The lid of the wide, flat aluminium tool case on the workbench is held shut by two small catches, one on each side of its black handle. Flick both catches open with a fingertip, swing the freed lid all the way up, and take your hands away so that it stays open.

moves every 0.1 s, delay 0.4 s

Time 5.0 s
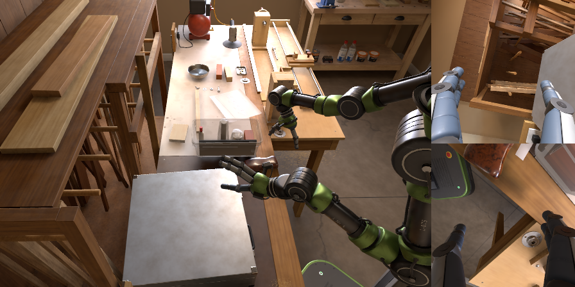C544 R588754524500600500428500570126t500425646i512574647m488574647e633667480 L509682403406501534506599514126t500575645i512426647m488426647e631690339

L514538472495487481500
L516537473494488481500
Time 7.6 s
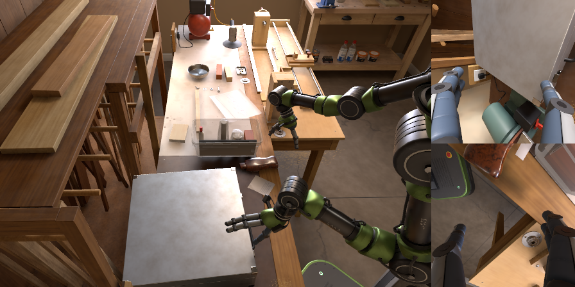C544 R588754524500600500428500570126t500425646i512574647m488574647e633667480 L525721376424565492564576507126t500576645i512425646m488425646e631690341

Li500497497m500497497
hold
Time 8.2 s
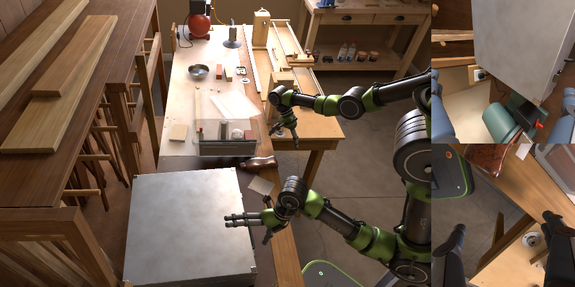C544 R588754524500600500428500570126t500425646i512574647m488574647e633667480 L525721376424565492564576507126t500603627i512399629m488399629e631690341

R501499499 L482525495
L486525497
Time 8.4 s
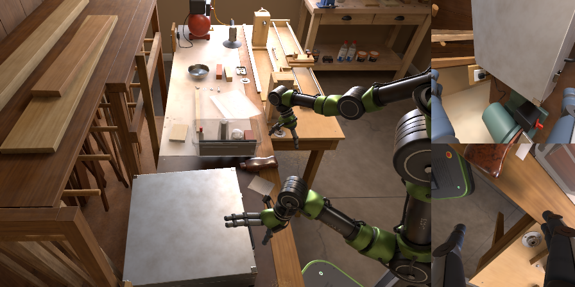C544 R588754524500600500428500570126t500425646i512574647m488574647e633667480 L524721376424565492564576507126t500603627i512399630m488399630e631690341

L491523498
L495521498
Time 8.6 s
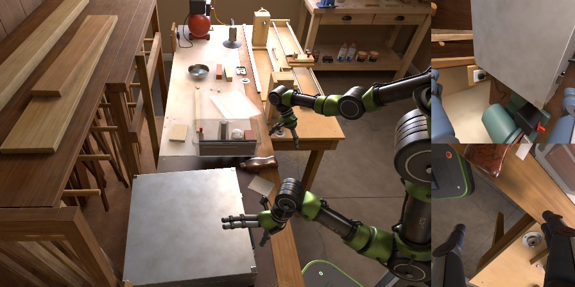C544 R588754524500600500428500570126t500425646i512574647m488574647e633667480 L522723375424564492564576507126t500603627i512399630m488399630e630691342

L498520498
L500520499
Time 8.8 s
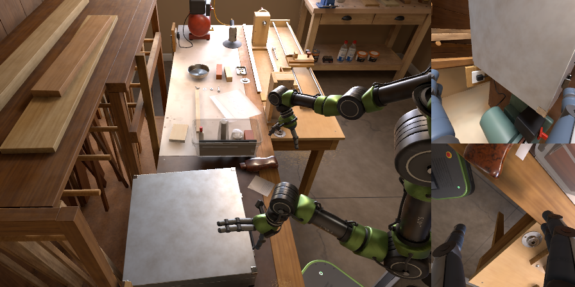C544 R588754524500600500428500570126t500425646i512574647m488574647e633667480 L518727375424565492564576507126t500603627i512399630m488399630e629691344

L501518499
L506517500
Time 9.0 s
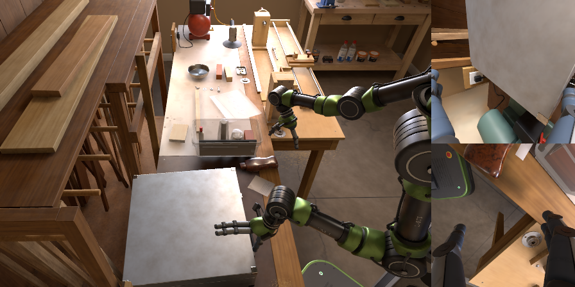C544 R588754524500600500428500570126t500425646i512574647m488574647e634667480 L517731375424565492564576507126t500603627i512399630m488399630e628692345

L510515500
L514513500
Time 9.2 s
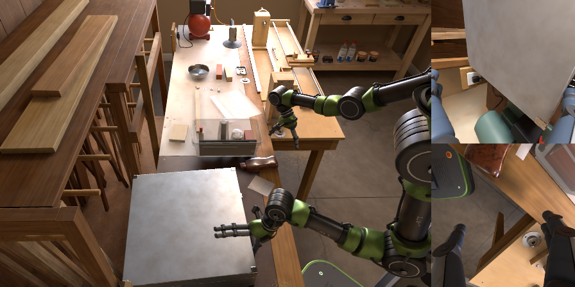C544 R588754524500600500428500570126t500425646i512574647m488574647e634667480 L517733375424565492564576507126t500603626i512399630m488399630e628692345

L515510500t500505496
L512505500
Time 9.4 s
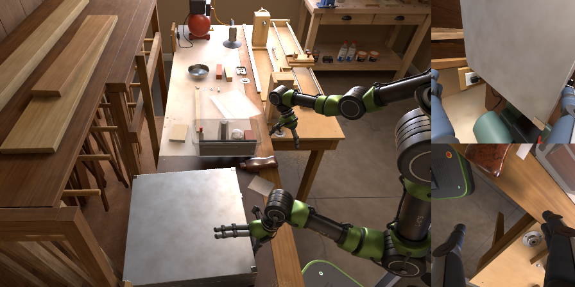C544 R589754524500600500428500570126t500425646i512574647m488574647e633667480 L517734375426566492566575507126t500601629i512399630m488399630e627692346

L512505500
L511507500t500498502
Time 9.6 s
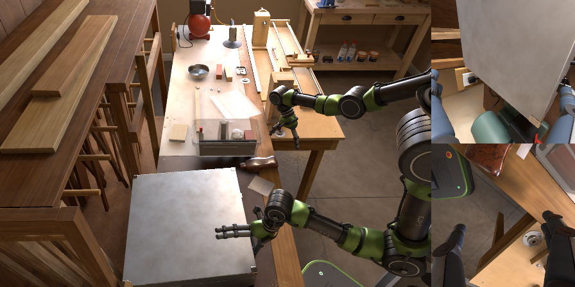C544 R589754524500600500428500570126t500425646i512574647m488574647e633667480 L520736375428569492568573507126t500603627i512399630m488399630e627692346

L511507500500500503500t500497503
L512505500t500497503
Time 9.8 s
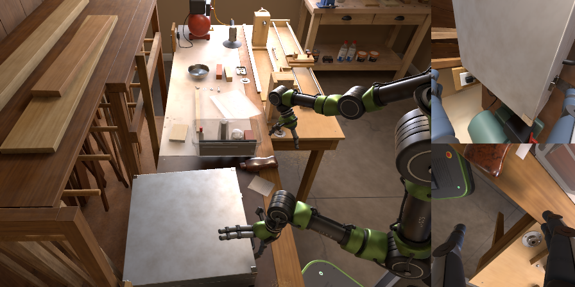C544 R588754524500600500428500570126t500425646i512574647m488574647e633667481 L522737375427568492567574507126t500606624i512399630m488399630e629691344

L515502501
L516499501
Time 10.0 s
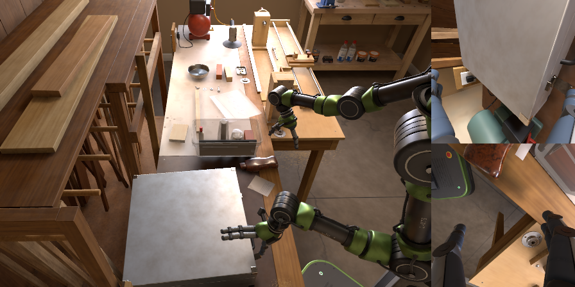C544 R588754524500600500428500570126t500425646i512574647m488574647e633667480 L523738375425566492566575507126t500606624i512399630m488399630e631691342

L517497501
L513497500t500500499
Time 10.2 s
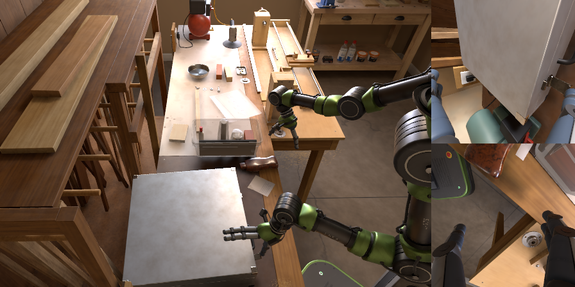C544 R588754524500600500428500570126t500425646i512574647m488574647e633667480 L525739375424565492565576507126t500605625i512399630m488399630e633690341

hold
hold
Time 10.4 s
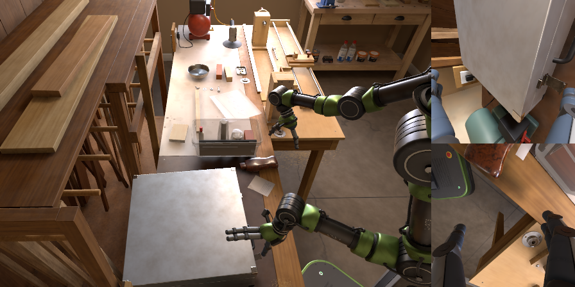C544 R588754524500600500428500570126t500425646i512574647m488574647e633667480 L527740376424564492564576507126t500603627i512399630m488399630e634689339

hold
hold
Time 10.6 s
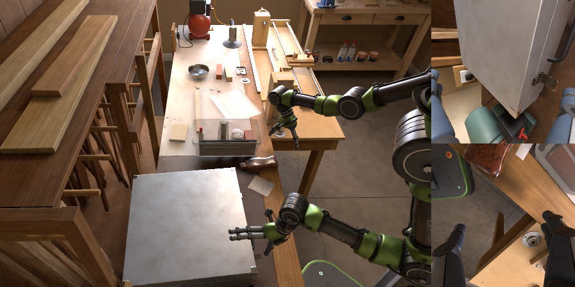C544 R588754524500600500428500570126t500425646i512574647m488574647e633667480 L529739376424564492564576507126t500603627i512399630m488399630e636688337

L498500508t500503498
L494500517
